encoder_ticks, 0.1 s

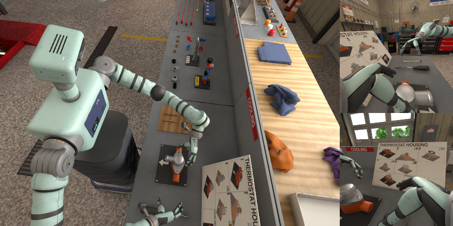R joints 8 65 -3 113 -112 51 -153, 470 -294 955, 7 70 -71, 100 -10 0, 81, tips 13 -10 103, 18 89 104, 3 90 105. L joints 67 14 -35 57 119 -90 17, 510 -81 959, -58 -33 -75, -49 87 0, 81, tips 13 11 103, 18 -89 104, 3 -89 105. Torso joints 257. Base. Camera 449 -365 1758, -4 55 -83, 99 12 4
2138,2793,2008,3336,777,2625,308,81,13,-10,103,18,89,104,3,90,105,2814,2204,1647,2699,3401,1030,2246,81,13,11,103,18,-89,104,3,-89,105,257,0,0,2048

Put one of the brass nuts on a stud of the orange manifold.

2138,2793,2009,3336,777,2625,308,81,13,-10,103,18,89,104,3,90,105,2829,2209,1651,2696,3415,1017,2259,81,13,11,103,18,-89,104,3,-89,105,257,0,0,2048
